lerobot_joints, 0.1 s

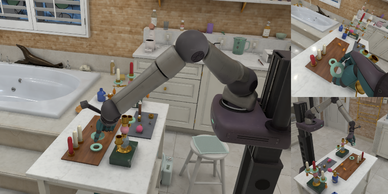R joints -44 60 -28 83 -26 43 141, 623 116 975, 34 3 -94, 7 -100 0, 33, tips 15 14 125, 15 80 125, 6 44 66, -10 40 58, -21 39 53. Torso joints 822. Base. Camera 311 981 1602, 12 -89 -44, -99 -15 4
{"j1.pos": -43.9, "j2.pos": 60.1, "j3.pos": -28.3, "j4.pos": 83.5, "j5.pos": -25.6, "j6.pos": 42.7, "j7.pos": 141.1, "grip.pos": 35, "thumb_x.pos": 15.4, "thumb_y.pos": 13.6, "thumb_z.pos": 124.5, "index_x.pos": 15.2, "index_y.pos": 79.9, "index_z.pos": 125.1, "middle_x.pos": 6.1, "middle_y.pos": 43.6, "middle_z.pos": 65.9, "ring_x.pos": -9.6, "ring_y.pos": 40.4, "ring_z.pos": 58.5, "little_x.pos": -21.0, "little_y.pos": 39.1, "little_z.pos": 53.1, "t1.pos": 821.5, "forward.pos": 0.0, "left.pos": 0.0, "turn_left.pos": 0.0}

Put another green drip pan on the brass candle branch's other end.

{"j1.pos": -49.5, "j2.pos": 53.2, "j3.pos": -29.5, "j4.pos": 88.6, "j5.pos": -22.0, "j6.pos": 52.2, "j7.pos": 146.0, "grip.pos": 19, "thumb_x.pos": 16.3, "thumb_y.pos": 25.7, "thumb_z.pos": 123.4, "index_x.pos": 16.1, "index_y.pos": 68.6, "index_z.pos": 123.8, "middle_x.pos": 6.1, "middle_y.pos": 43.6, "middle_z.pos": 63.7, "ring_x.pos": -9.8, "ring_y.pos": 40.8, "ring_z.pos": 57.8, "little_x.pos": -20.6, "little_y.pos": 40.1, "little_z.pos": 51.8, "t1.pos": 821.5, "forward.pos": 0.0, "left.pos": 0.0, "turn_left.pos": 0.0}
